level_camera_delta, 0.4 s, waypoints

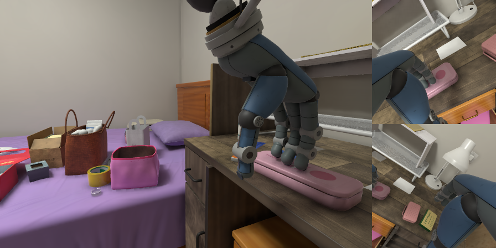R 206 -88 5, 0 100 0, 93 0 36, 154, tips 26 -17 196, 37 167 199, 7 168 200, -22 168 194. L 163 127 312, -4 100 -3, -91 -5 -42, 105, tips 26 -8 198, 37 -139 200, 7 -139 199, -22 -142 193. Camera 941, 0 18 98, 100 1 0

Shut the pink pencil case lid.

R501500502500500500500 L522486518498499506506t500500500i499495501m499494501r500500500
